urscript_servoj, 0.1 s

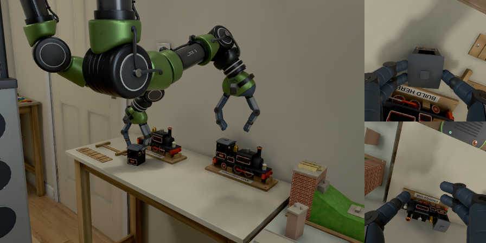R joints -1 -5 111 -36 -88 -118, 454 -278 235, 0 0 -100, -42 91 0, 46, tips 0 -32 145, 12 31 147, -12 31 147. L joints -21 7 70 -31 -102 -53, 442 136 73, -1 -2 -100, -27 96 -1, 48, tips 0 32 145, 12 -33 146, -12 -33 146. Torso joints 815. Base. Camera -269 -682 452, 74 62 -25, 65 -76 4
servoj([-0.0239, -0.0926, 1.9445, -0.6327, -1.5343, -2.0618]) # right
rq_move(161) # right
set_thumb([0.000, -0.032, 0.145]) # right
set_index([0.012, 0.031, 0.147]) # right
set_middle([-0.012, 0.031, 0.147]) # right
servoj([-0.3738, 0.1223, 1.2274, -0.5368, -1.7791, -0.9236]) # left
rq_move(158) # left
set_thumb([0.000, 0.032, 0.145]) # left
set_index([0.012, -0.033, 0.146]) # left
set_middle([-0.012, -0.033, 0.146]) # left
set_torso([0.815])
set_base([0.000, 0.000, 0.0000])

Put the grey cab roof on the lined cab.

rq_move(162) # right
set_thumb([0.000, -0.031, 0.145]) # right
set_index([0.012, 0.032, 0.147]) # right
set_middle([-0.012, 0.032, 0.147]) # right
servoj([-0.3760, 0.1229, 1.2246, -0.5365, -1.7780, -0.9203]) # left
rq_move(187) # left
set_thumb([0.000, 0.028, 0.144]) # left
set_index([0.012, -0.028, 0.146]) # left
set_middle([-0.012, -0.028, 0.146]) # left
set_base([0.000, 0.000, 0.0001])
